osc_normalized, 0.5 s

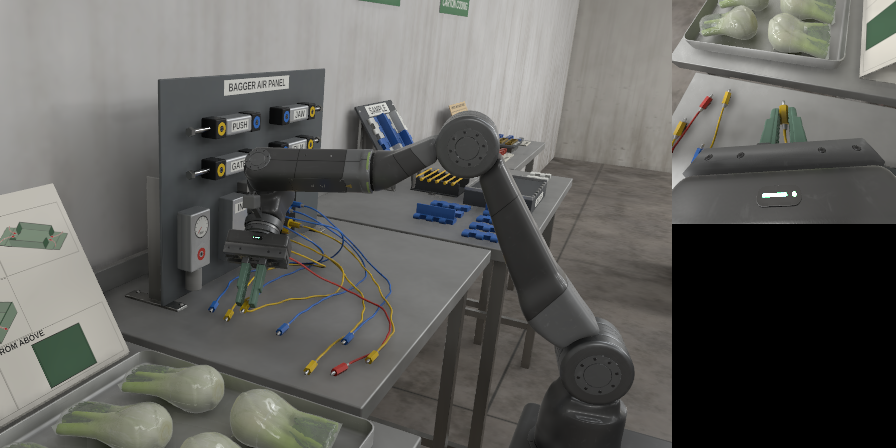R 614 240 79, -21 68 -71, 95 30 0, 12. Base. Camera 52 1123 538, 40 -87 -29, -90 -43 6

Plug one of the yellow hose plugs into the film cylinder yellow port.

[0.036, -0.634, 0.362, -0.002, 0.003, -0.569, 1.00, 0.000, 0.000, 0.000]
